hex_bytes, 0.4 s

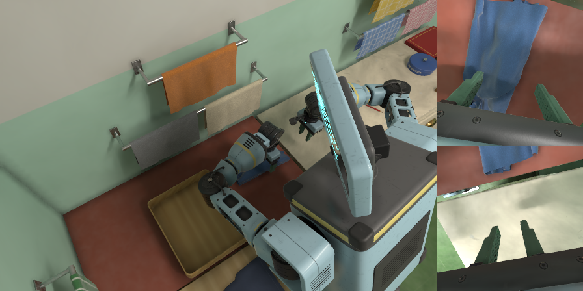R 346 1124 799, -1 100 -1, -53 0 85, 35. L 165 1157 685, 1 100 0, 54 -1 -84, 86. Base. Camera 1220, -3 83 55, 100 3 0

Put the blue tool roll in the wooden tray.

800800800800800800AFA8137A68947EB7EE7FF370800800800
